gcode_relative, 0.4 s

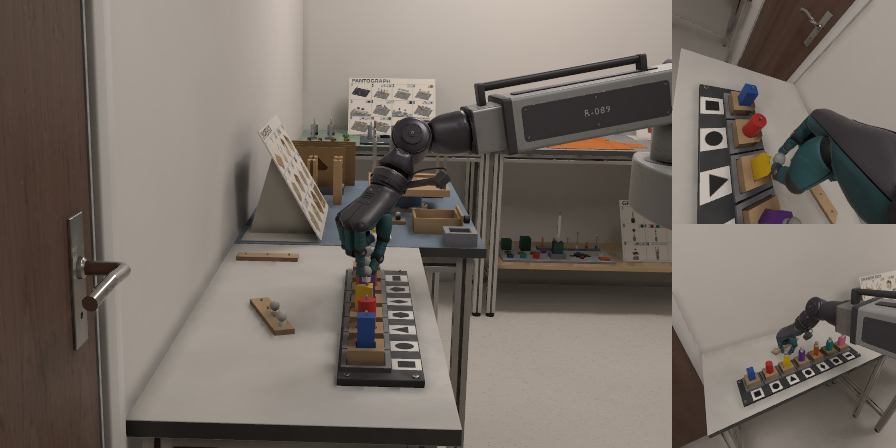R 619 155 117, 1 0 -100, 71 71 0, 0, tips 15 34 122, 16 63 122, 7 33 70, -8 29 64, -17 31 56. Base. Camera 626 1568 504, 3 -98 -22, -100 -3 2

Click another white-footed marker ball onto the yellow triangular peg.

G91 G1 X-1.8 Y1.8 Z2.6 A-1.0 B-2.3 C0.0 S0.0
